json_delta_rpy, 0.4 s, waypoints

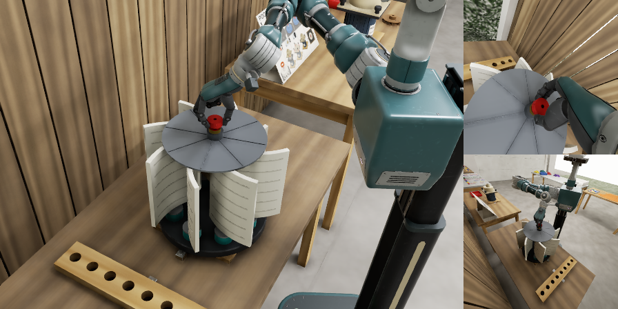R 442 -133 1067, 0 2 -100, 100 -6 0, 29, tips 9 24 124, 25 65 125, 7 71 125, -10 42 56, -22 42 51. Base. Camera 417 863 1801, -2 -76 -64, -100 -1 4

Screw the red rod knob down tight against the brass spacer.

{"arm": {"position": {"x": -0.1, "y": -2.0, "z": -0.5}, "rotation": {"roll": 0.0, "pitch": 0.1, "yaw": -0.3}, "grip": 0.15, "thumb": {"thumb_x": 15.1, "thumb_y": 25.1, "thumb_z": -7.0}, "index": {"index_x": -2.2, "index_y": -7.5, "index_z": -2.2}, "middle": {"middle_x": -1.9, "middle_y": -13.8, "middle_z": -3.9}, "ring": {"ring_x": -0.2, "ring_y": 0.7, "ring_z": -0.2}, "little": {"little_x": 0.3, "little_y": 0.3, "little_z": -0.4}}, "base": {"forward": 0.0, "left": -0.1, "turn_left": -0.1}}
